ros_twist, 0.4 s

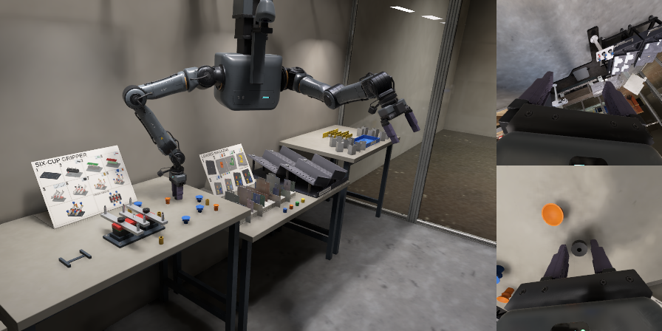R 31 -378 872, 0 0 -100, -96 -27 0, 43. L 807 307 1357, 43 37 -83, -9 93 36, 94. Base. Camera 1877 -743 1658, -88 36 -31, 36 93 5

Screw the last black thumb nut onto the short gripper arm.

right_twist: {linear: {x: 0.000, y: 0.000, z: -0.011}, angular: {x: 0.00, y: 0.00, z: 0.00}}
right_gripper: {position: 0.003}
left_twist: {linear: {x: 0.000, y: 0.000, z: 0.000}, angular: {x: 0.00, y: 0.00, z: 0.00}}
left_gripper: {position: 0.094}
cmd_vel: {linear: {x: 0.000, y: 0.000}, angular: {z: 0.000}}
